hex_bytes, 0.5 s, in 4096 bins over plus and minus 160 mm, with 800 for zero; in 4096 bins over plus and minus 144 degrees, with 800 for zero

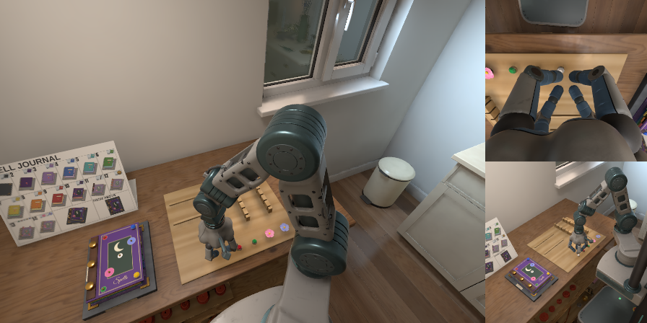R -80 714 343, 0 100 0, -93 0 37, 23, tips 0 -21 157, 20 0 157, 0 21 157, -21 0 157. Base. Camera 795, 0 69 73, 100 0 0

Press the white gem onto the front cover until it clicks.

7A0788959800800800DB3800800800800800800800800800800800800800800800
